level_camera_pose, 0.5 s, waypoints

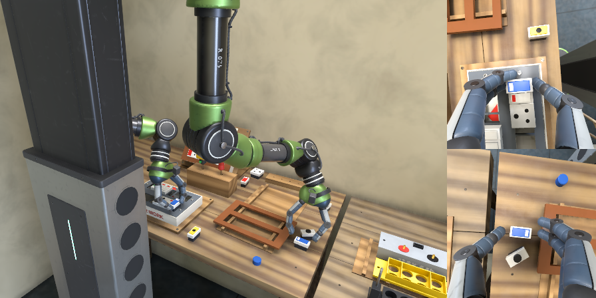R 259 613 770, -24 91 -35, -93 -11 35, 53, tips 0 -36 146, 12 35 146, -12 34 147. L -137 603 893, 38 91 -16, -63 13 -77, 30, tips 0 24 145, 12 -16 144, -12 -30 147. Base. Camera 676, 1 41 91, 100 -3 0
R565653443476591465407489535053t500500500i500500500m500500500 L466651473538591484437513423030t500500500i500500500m500500500 B500500500

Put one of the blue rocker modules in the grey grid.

R565655443476590465407489535054t500499500i500500501 L466651473538591484437512423015t500494498m500510498
